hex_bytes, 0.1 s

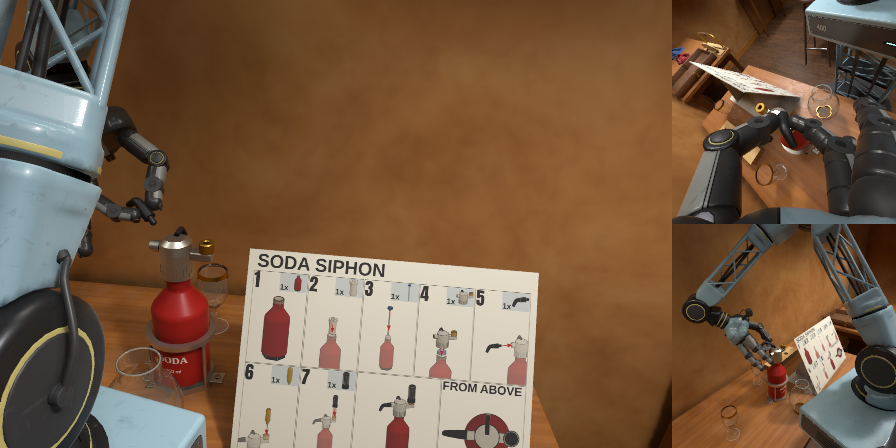R -264 321 705, 62 58 -53, -78 40 -48, 9, tips 0 -18 175, 30 98 175, 0 15 177, -30 99 175. Camera 632, 3 43 90, 100 -7 0

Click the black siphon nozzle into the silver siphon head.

7B68877E996284A7A6FFF800800800800800800800800800800800800
